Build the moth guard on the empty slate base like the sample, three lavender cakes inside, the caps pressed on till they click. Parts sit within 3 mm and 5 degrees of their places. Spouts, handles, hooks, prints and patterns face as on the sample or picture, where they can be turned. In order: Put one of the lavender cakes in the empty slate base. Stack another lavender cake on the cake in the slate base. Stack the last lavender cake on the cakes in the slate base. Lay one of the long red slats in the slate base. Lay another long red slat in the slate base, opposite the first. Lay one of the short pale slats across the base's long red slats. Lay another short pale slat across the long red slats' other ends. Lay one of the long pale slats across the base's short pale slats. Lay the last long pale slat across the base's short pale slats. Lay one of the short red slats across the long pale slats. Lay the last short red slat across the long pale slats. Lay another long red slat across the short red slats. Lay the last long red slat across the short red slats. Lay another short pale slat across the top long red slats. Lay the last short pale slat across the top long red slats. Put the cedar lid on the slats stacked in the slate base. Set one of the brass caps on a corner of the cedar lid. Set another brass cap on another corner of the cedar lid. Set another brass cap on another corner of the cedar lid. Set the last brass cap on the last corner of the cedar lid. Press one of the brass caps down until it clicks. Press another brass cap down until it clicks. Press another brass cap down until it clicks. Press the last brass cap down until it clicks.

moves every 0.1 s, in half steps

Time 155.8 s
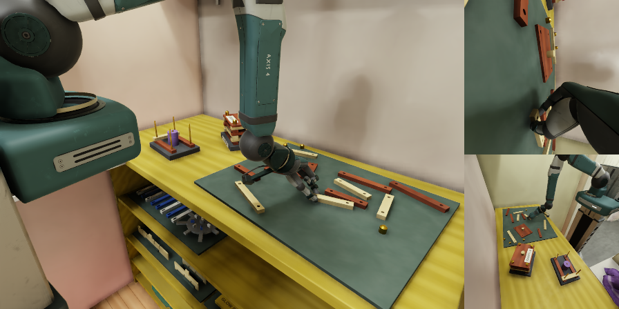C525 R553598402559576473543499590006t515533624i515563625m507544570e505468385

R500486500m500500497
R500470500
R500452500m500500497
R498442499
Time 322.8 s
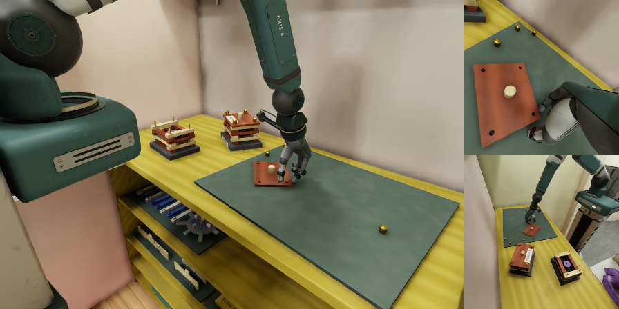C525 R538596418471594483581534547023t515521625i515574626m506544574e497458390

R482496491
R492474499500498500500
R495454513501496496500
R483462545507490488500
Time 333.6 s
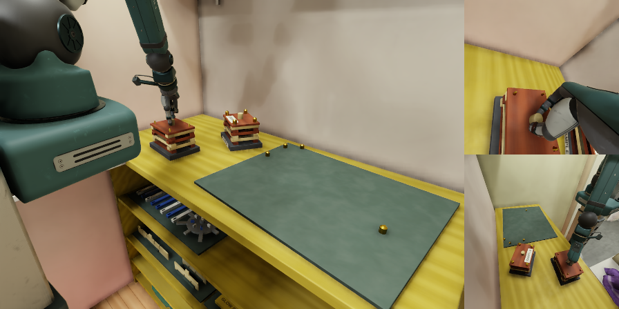C525 R444575491501599488508512599010t516529624i516562626m506545563e440447419

Rt500495500i500505500
Rt500490500i500511500m500499505
Rt500494500i500509500m500499504
Ri500505500m500498508
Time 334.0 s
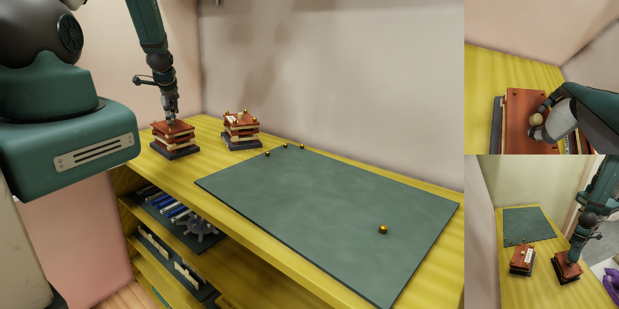C525 R444575491501599488508512599022t516521624i516571626m506544566e440447418

Rm500499507
Rm500500506
Rt499501500m500501504
Ri499500500
R500498500t500501500
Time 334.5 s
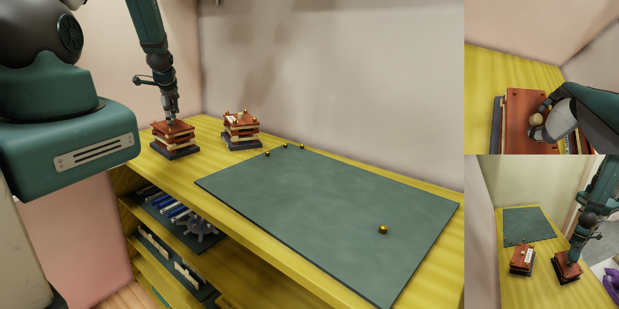C525 R444575491501599488508512599022t515521624i516572626m506544574e440447418

R500486500
R500470500
R501456498
R501448498
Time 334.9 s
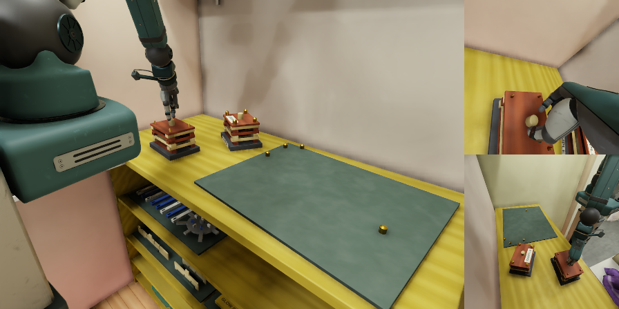C525 R444569491501599488508512599022t515522624i515572626m506544574e440443416

R500456500
R500472500
R500488500
hold
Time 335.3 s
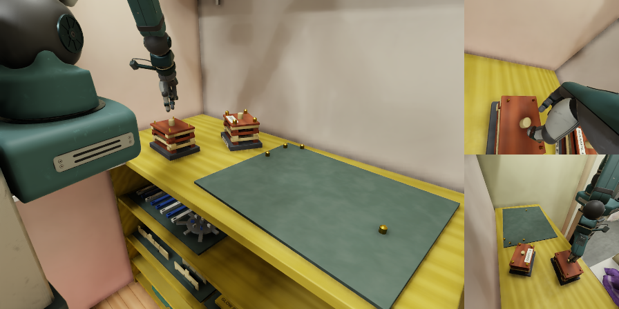C525 R444563491501599488508512599022t515522624i515572626m506544574e439439412

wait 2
Rt500496501i501505501m500500504
Rt500486502i500516502m499505523
Rt500476501i503524501m497528544
Rt500472498i506524498m497554545
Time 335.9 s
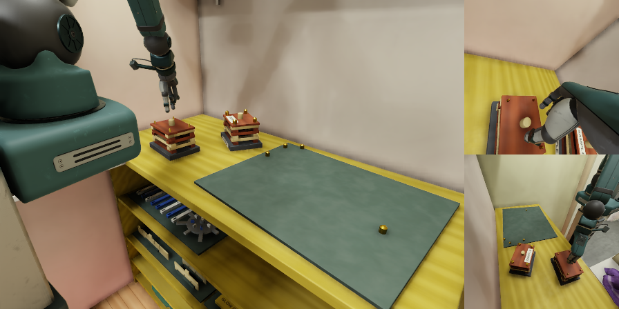C525 R444563491501599488508512599035t515514626i515583628m507544588e439439412

Rt500479496i508518496m499551528
Rt500488497m503532508
Rm503518500
hold
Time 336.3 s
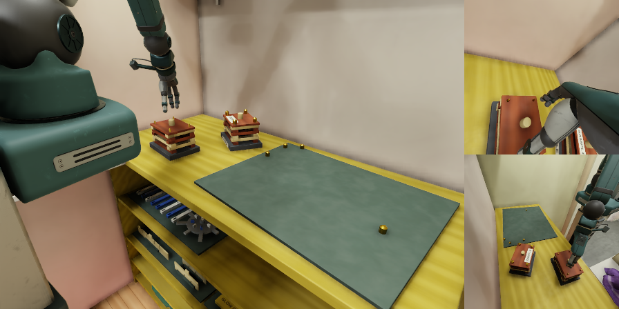C525 R444563491501599488508512599096t515488623i523601626m505599625e439439412

hold
hold
hold
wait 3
R514500497500504500500t500504501i501501500m500497500
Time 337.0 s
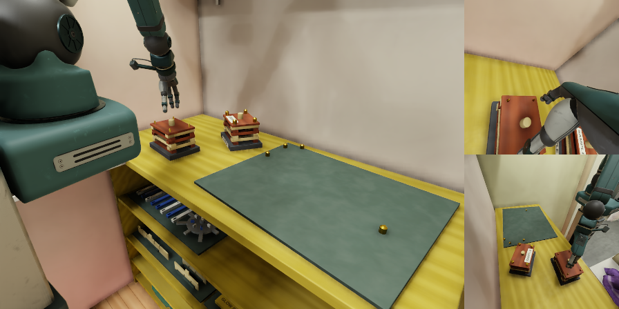C525 R444563491501599488508512599096t515488623i523601626m506606625e439439412

R531500491500508500500t500516501i501491499m500488500
R558500484502512501500t500516501m500488500
R582500476504518500500t500513500i500491499m500488500
R596500473504522500500t500511500i500490500m500488500
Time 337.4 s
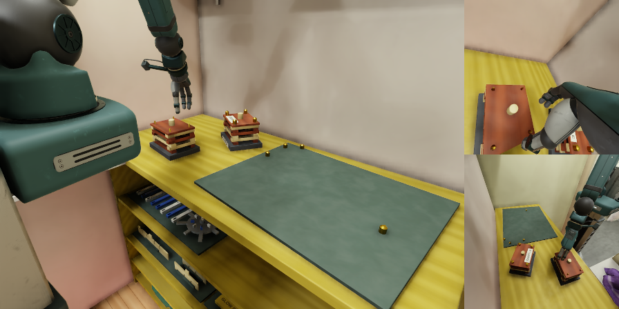C525 R458563487499599490519510598072t515505624i524591625m506592625e444439411

R602500471504522500500t500513500i500487500m500488500
R604502470504522500500t500514500i500488500m500488500
R606502471503522499500t500512500i500489500m500488500
R606502471503522497500t500508500i500495500m500489500
